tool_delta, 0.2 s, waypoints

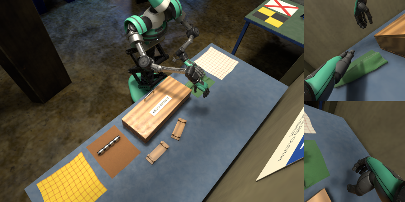R 366 1104 844, 0 100 0, 97 0 -26, 46, tips 15 17 125, 21 77 125, 4 78 126, -12 78 122, -27 80 109. L 358 1216 1098, 24 91 -35, -65 42 64, 30, tips 55 -104 75, 27 -144 97, 4 -154 102, -18 -145 97, -40 -123 85. Base. Camera 2069, 2 82 57, 100 -2 0

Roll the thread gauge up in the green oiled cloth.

R500500500500500500501t500499500i500500500m500500500r500500500l500500500 L512516512512498499501i500501500m500501501r500500500l500500500 B500501500
